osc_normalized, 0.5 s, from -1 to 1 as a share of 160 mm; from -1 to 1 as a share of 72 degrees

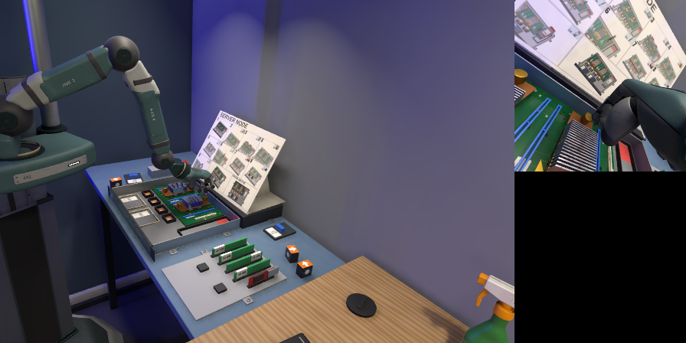R 341 499 909, 13 22 -97, 49 83 26, 0, tips 21 44 80, 18 46 123, 6 44 75. Base. Camera 1091 -450 1548, -45 80 -40, 85 52 9

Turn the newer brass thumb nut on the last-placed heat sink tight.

[-0.081, 0.100, -0.107, 0.000, -0.001, 0.027, 1.00, 0.000, 0.000, 0.000, -0.003, 0.017, 0.006, 0.000, 0.000, 0.000, 0.000, 0.000, 0.000]
